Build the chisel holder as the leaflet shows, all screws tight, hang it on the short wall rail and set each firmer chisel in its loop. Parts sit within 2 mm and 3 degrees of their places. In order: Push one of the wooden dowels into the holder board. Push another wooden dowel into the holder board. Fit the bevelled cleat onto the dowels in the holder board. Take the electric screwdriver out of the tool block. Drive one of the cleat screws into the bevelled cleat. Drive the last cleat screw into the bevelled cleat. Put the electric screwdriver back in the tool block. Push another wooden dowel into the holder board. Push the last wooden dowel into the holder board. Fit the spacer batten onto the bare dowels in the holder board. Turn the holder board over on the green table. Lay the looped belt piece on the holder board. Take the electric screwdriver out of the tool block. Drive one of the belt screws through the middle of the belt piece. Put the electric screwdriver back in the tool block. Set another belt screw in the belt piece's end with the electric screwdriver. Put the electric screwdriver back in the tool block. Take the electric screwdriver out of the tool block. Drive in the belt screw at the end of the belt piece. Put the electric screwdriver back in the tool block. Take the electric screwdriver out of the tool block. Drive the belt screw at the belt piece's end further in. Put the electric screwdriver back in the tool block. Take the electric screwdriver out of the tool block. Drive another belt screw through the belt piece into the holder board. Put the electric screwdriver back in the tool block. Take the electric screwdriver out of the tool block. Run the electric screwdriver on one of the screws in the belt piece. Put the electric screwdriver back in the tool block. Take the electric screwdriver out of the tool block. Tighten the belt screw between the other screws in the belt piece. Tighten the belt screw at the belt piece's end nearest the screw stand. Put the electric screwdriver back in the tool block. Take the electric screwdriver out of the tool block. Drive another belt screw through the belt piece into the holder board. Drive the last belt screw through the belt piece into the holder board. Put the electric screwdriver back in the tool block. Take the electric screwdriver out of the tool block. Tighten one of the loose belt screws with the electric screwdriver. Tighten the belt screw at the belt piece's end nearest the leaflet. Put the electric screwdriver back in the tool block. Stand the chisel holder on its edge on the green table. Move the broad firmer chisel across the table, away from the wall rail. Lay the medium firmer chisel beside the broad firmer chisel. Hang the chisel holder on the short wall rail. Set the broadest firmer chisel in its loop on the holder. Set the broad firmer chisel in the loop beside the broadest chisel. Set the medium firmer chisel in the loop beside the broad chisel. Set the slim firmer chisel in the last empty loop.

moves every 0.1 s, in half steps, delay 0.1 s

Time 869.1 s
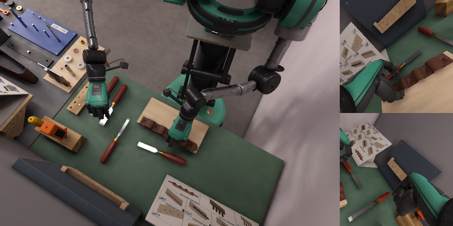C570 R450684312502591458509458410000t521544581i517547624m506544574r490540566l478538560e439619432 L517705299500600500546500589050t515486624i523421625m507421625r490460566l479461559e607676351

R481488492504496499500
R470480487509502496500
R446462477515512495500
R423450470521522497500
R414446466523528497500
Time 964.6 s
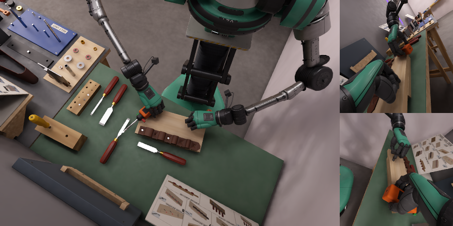C570 R496711335500600501569500428039t515516624i521573625m504569626r488570622l472590609e439627416 L535714317458591498591542501000t521456581i517452625m506456574r490460566l478461560e652667351

Rt500505500i500496500m500494499r500493499
Rt500506500i500495500m500494500r500493499
Rt500502500i500495500m500494500
Rt500503499i500495500m500493499r500494499
R496504501502502500500i500494500m500492499r500494499
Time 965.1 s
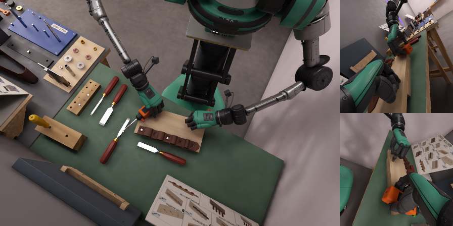C570 R496710335500600500569500428036t515514625i521567626m504565627r487565622l471591609e439627417 L535714317458591498591542501000t521456581i517452625m506456574r490460566l478461560e652667351

R497494503t500503500i500494500m500492499r500494500
R497466503t500503500i500493500m500493499r500494500
R498428501i500492499m501492499r500493499
R500424498t501504499i500492499m501492498r500492499
R502456499t500504499i500491499m500492498r500493499
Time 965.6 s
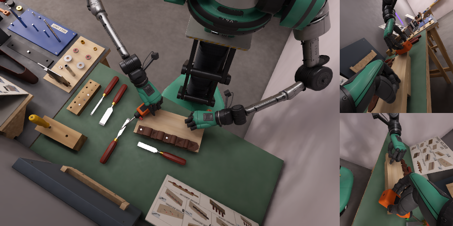C570 R496700335500600501569500427034t515510625i522559626m504558627r487557622l471590609e439625419 L535714317458591498591542501000t521456581i517452625m506456574r490460566l478461560e652667351

Rt500501500m500495500r500495500
Rt500512499i499496498m500498499
R498500500t502530494i498489494m501494497l501499500
Rt500506500i500499500m500499500l501495500
Rt500501501l501495500
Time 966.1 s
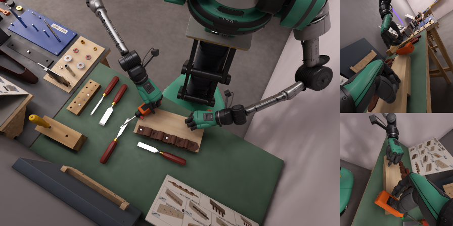C570 R496697335500600501568501427000t516532622i520546622m505548623r487551622l471589609e439623420 L535714317458591498591542501000t521456581i517452625m506456574r490460566l478461560e652667351

Rt499498503l501495500
Rt500503501i500501501l500495500
Rt500506500l500495500
Rt500507500l500495500
Rt500506500l500495500
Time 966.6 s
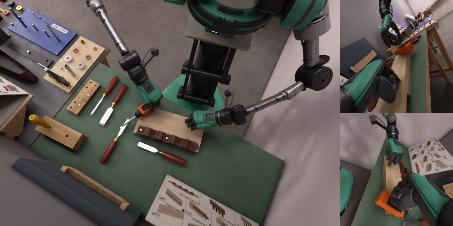C570 R496697335500600501569501427003t515532624i521550626m504550625r487551622l472580609e439623420 L535714317458591498591542501000t521456581i517452625m506456574r490460566l478461560e652667351

Rt500505500l500495500
Rt500499500i500512501m500510500r500508500l500488500
Rt500492500i500514501m500516501r501510500l500492500
Rt500486500i500517500m500519500r501515500l501501500
Rt500483500i500518499m500515500r500515500l501510500
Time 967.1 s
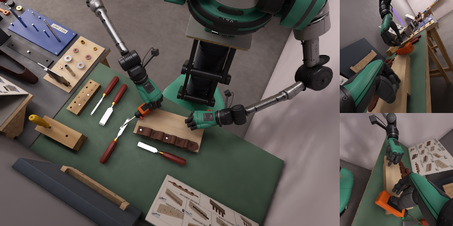C570 R496697335500600501569501427015t515532625i521561626m504562626r488559621l472568609e439623420 L535714317458591498591542501000t521456581i517452625m506456574r490460566l478461560e652667351

Rt500482500i500518499m500516500r500516500l500515500
Rt500482500i500518500m500518500r500519500l500516499
Rt500486500i500514500m500515500r500515501l501510500
Ri500508500r500512500
hold
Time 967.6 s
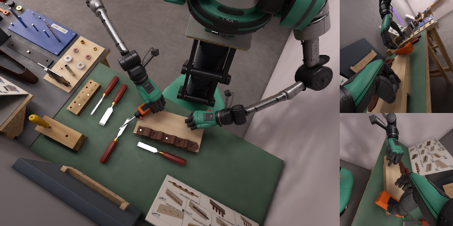C570 R496697335500600501569501427067t515506625i521588626m504588626r488585622l473589609e439623420 L535714317458591498591542501000t521456581i517452625m506456574r490460566l478461560e652667351

Rl500502499
R497502497
R487506495500502500500l499502499
R481508495500504500500
R479508495500504500500l500499501
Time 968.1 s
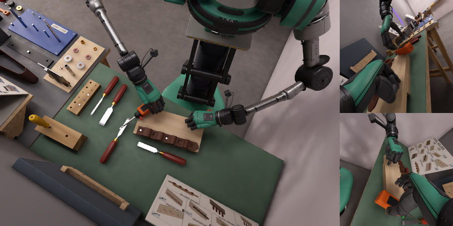C570 R494698335500600501568501427070t515504625i521589626m504589626r488590622l473591608e439623420 L535714317458591498591542501000t521456581i517452625m506456574r490460566l478461560e652667351

R479508495500504500500
R479508495500504500500l500499500
R482506496500504502500l500501500
R491502496
R497500497
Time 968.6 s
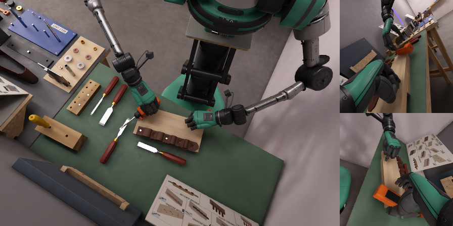C570 R489700334499600501565501424070t515504625i521589626m504589626r488590622l472591608e439623422 L535714317458591498591542501000t521456581i517452625m506456574r490460566l478461560e652667351

hold
hold
hold
R497528495500498498500
R496556493500496498500e502514474
R497560495500496500500e502512474
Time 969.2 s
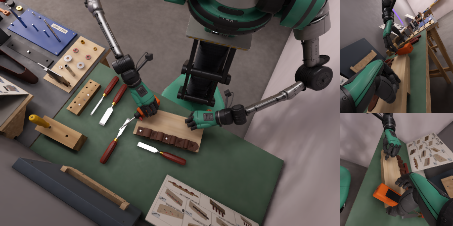C570 R489704333500600501566501425070t515504625i521589626m504589626r488590622l472592608e439624421 L535714317458591498591542501000t521456581i517452625m506456574r490460566l478461560e652667351

R499542498
R500524500
R500508500
hold
hold
hold
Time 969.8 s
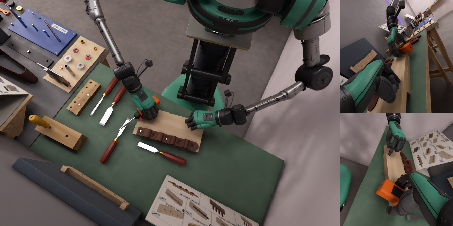C570 R489712333500600501567501426070t515504625i521589626m504589626r488590622l472592608e439626417 L535714317458591498591542501000t521456581i517452625m506456574r490460566l478461560e652667351

Rt500501500i500499500m500498500r500498500l500496501
Rt500504500i500496500m500495500r500495500l500494501
Rl500494500
Rt500504500i500496500m500495500r500495500l500496500
Rt500503500i500496500m500495500r500495500l500496500
Rt500503500i500496500m500495500r500495500l500495500
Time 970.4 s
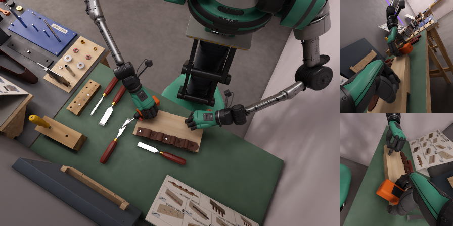C570 R489711333500600501567501426061t515508625i521585626m504583626r488584622l472584609e439626417 L535714317458591498591542501000t521456581i517452625m506456574r490460566l478461560e652667351

Rt500503500i500496500m500495500r500495500l500495500
Rt500504500i500495500m500494500r500495500l500495500
Rt500504500i500495500m500495500r500495500l500495500
Rt500504500i500495500m500494500r500495500l500495500
Rt500504500i500494500m500494500r500495500l500495500
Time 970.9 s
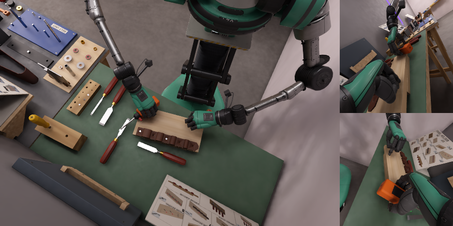C570 R489711333500600501567501426048t515514625i521577626m504575626r488576622l472575609e439626417 L535714317458591498591542501000t521456581i517452625m506456574r490460566l478461560e652667351

Rt500505500i500494500m500494500r500495500l500495500
Rt500505500i500494500m500494500r500495500l500495500
Rt500505500i500494500m500494500r500494500l500495500
Rt500506499i500493499m500493499r500494500l500495500
Rt500507499i500493499m500493499r500494499l500494500
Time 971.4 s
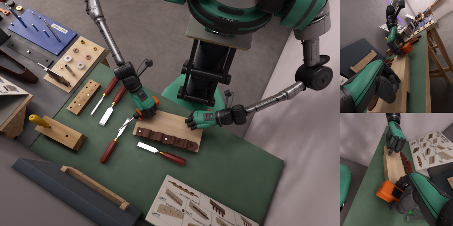C570 R489711332500600500567500426037t515517625i521569626m504569626r488569622l472569609e439626417 L535714317458591498591542501000t521456581i517452625m506456574r490460566l478461560e652667351

Rt500503500i500493500m500493499r500493499l500494500
Rt500502500m500493499r500494499l500494500
Ri500493499m500493499r500494500l501493500
Ri500491499m500493499r500494500l501493499
R495504503r500494500l500493499
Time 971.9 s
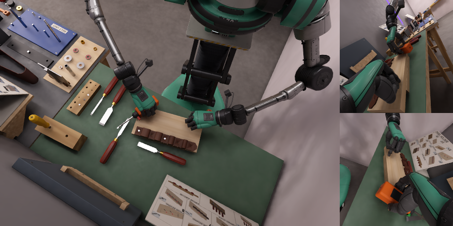C570 R489710332500600500567500426035t516513625i521563626m504563626r488562622l472561610e439626417 L535714317458591499591542501000t521456581i517452625m506456574r490460566l478461560e652667351

R495500505i500492499m500494499r500493499l500493499
R495496505i500491499m500494499r500493499
R497494503i500495499m500494499r500493499
R498496501i500497499m500494500r500494499
Rt499509499m500494499l500499500
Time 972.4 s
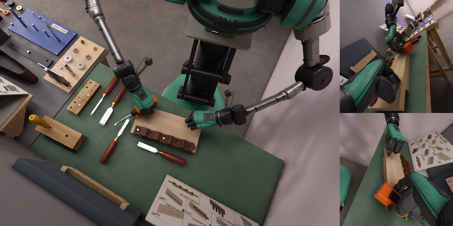C570 R489709332500600500567500426034t516509625i521559627m504557626r487555622l473553609e439625418 L535714317458591499591542501000t521456581i517452625m506456574r490460566l478461560e652667351

Rt499511499i500496499m500496499
Rt500525497i499489496m501495497
Rt502541491i499481492m501492495
Rt504555482i498475488m501488493
Rm501488494
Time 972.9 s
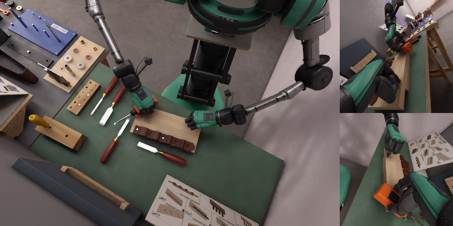C570 R489708332500600500567500426031t518510625i522557625m504556625r487554622l473553609e439625418 L535714317458591498591542501000t521456581i517452625m506456574r490460566l478461560e652667351

Rt502553481i497475488m501487494
Rt500547486i497476490m501486495r501494499l500499500
Rt501546487i498485495m501487495
Rt497529497i500501501m502500500r502489493l501497499
Rt495506502i502528502m502520503r504481475l507488489
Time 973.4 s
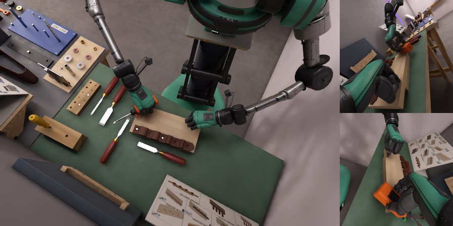C570 R489708332499600500567500426030t522512625i521559627m502555626r487553623l473552609e439625418 L535714317458591498591542501000t521456581i517452625m506456574r490460566l478461560e652667351

Rt493480499i502541498m502541501r504483457l510483469
Rt494477498i501533498m502540500r503489450l506490459
Rt494485497i501522495r500502467l499500468
Rt498491497m502514497r499504487
Rt499496499r499501496l499503494
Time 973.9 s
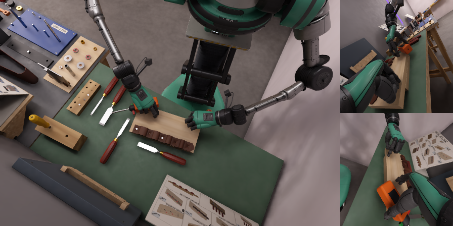C570 R488709333499600501567501426096t516491624i523602625m506600627r490540568l479537564e439625418 L535714317458591498591542501000t521456581i517452625m506456574r490460566l478461560e652667351

Rt499502501i500498501m500502499r500500498l500501497 L500502500
R496500501500504500500t499509501i500489501m500494499r500500499 L497482493
R489500504500512500500t500515501i500484501m500488500 L495452485501500502500
R484500507498516500500t500512500i500488500m500488500 L488428462502500511500
R484500509499516498500t500509500i500496500m500488500 L482426443500500516500
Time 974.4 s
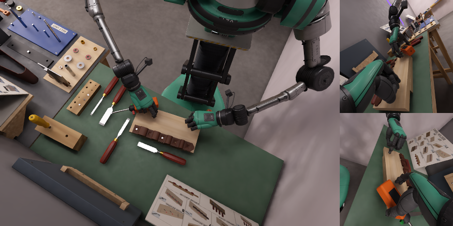C570 R487709333500600501563501422078t515501625i524591625m506596625r490540566l479539560e439625419 L535708315457590499590543502000t521456581i517452625m506456574r490460566l478461560e652666349

R488500506500510498500i500496500m500495500 L485446449501502515500
R494500501500504500500t500502500i500499500m500499500 L491476475
Rt500507500i500497500m500499500r500500499l500500499
Rt500499500i500499500m500499500r500500501
Rt500505500i500496500m500496500r500500499
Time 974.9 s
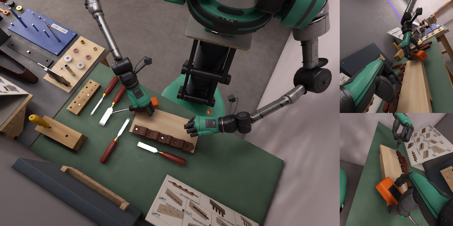C570 R485709334500600500558500419063t515510625i524587625m506589625r490540566l479539560e439624421 L532699307450587500587550501000t521456581i517452625m506456574r490460566l478461560e649665347

Rt500497500i500499500m500498500r500500501
Rt500498500i500501500
hold
Ri500501500
R500502500500510500500
R500506502500522500500
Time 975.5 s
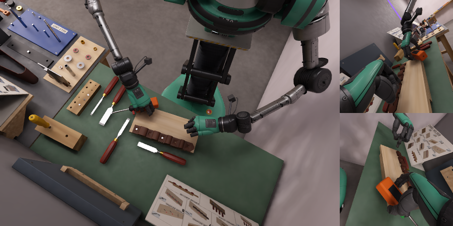C570 R485709334500600500557500418064t515508625i524586625m506586625r490540566l479539559e439624421 L532699307450587500587550501000t521456581i517452625m506456574r490460566l478461560e649665347

R501510504500528500500
R501510504500530500500
R500508502500530500500
R500508502500530500500
R500506502500522500500
